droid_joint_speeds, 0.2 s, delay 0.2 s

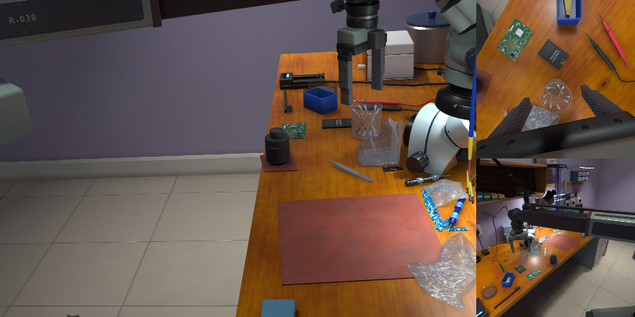R joints 24 292 1 -90 61, 792 -329 860, 0 1 -100, 100 9 0, 98. Torso joints 616. Camera -205 -1209 1327, 54 73 -42, 78 -62 -9

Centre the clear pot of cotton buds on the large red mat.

[0.00, 0.000, 0.00, 0.00, 0.00, 0.11, 0.000]
